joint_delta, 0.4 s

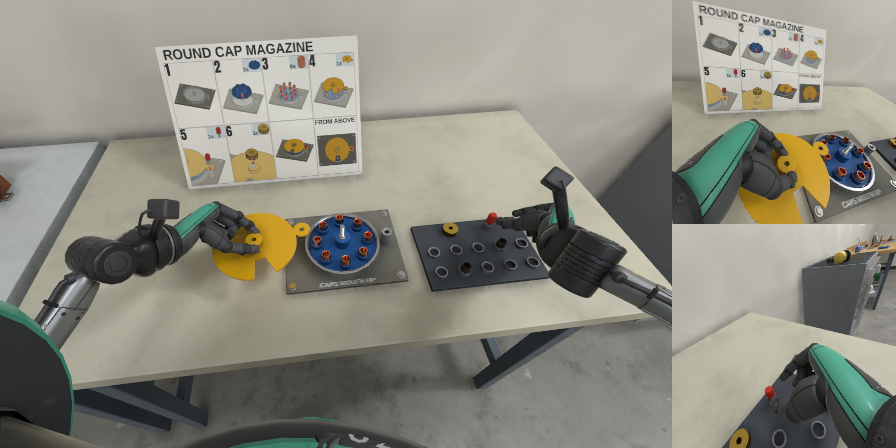R joints 41 59 -65 115 3 -60 138, 537 -207 83, 55 45 -71, 64 -77 0, 15, tips 15 26 124, 15 67 126, 6 44 74, -10 40 66, -22 39 60. L joints -32 26 18 133 49 -49 39, 378 242 88, 26 -66 -70, -93 -38 1, 13, tips 15 -27 124, 15 -66 126, 6 -45 63, -10 -42 56, -22 -42 51. Torso joints 341. Base. Head 13 49. Camera 93 18 532, 61 15 -78, 23 -97 -1

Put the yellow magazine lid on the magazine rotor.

R500500500500500501500499t500499500i499499500m500500500r500500500l500500499 L700528328455456423544487t502480494i503521493m500500500r499499500l501501500
